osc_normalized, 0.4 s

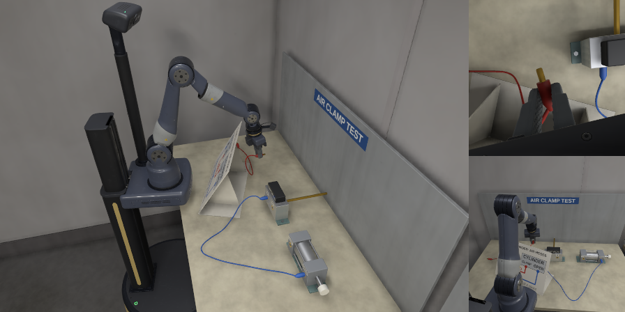R 499 36 214, 17 6 -98, 34 -94 0, 14. Base. Camera 329 -1244 1119, 4 82 -58, 100 -6 -3

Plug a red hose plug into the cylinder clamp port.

[-0.083, -0.615, -0.058, -0.090, 0.085, 0.027, 0.99, 0.000, 0.000, 0.000]
